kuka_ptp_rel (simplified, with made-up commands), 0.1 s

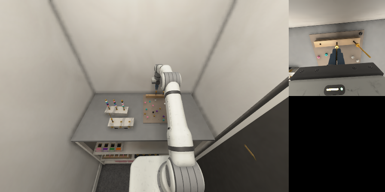R joints 0 60 53 0 67 1, 780 -1 988, 0 0 -100, -2 -100 0, 3. Torso joints 581. Base. Camera 6 148 1617, 72 -2 -69, -3 -100 0

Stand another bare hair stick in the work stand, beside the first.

PTP_REL {A1 -0.08, A2 -0.81, A3 -0.76, A4 0.00, A5 1.62, A6 0.09}
GRIP(0.0)
